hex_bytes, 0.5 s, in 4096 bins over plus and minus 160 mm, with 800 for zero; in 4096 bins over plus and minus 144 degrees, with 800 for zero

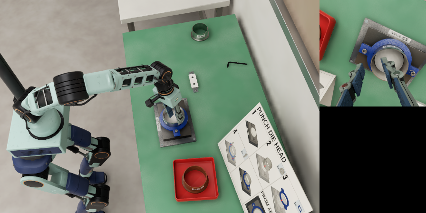R -43 1327 780, 14 99 -7, -73 15 66, 41. Base. Camera 1446, -7 85 53, 100 8 0

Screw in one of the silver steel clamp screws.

8E371D8327AC7EA4F6D9D800800800
